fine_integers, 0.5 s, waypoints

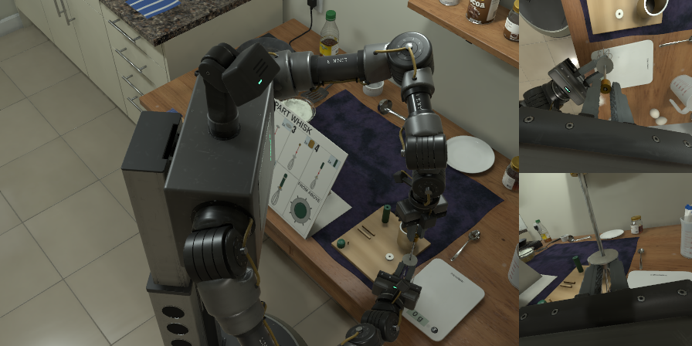R 493 36 159, 36 93 -2, 93 -36 -1, 13. L 492 37 278, 0 -1 -100, 91 42 0, 16. Base. Camera 282 -963 1570, -11 66 -74, 99 13 -4
49251,3612,15886,-14885,-10192,-14588,1307,49201,3673,27767,16865,26425,-84,1567,0,0,0

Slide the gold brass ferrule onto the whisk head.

49266,3595,15891,-14883,-10184,-14584,15,49223,3558,20810,16859,26406,-97,0,1,0,4
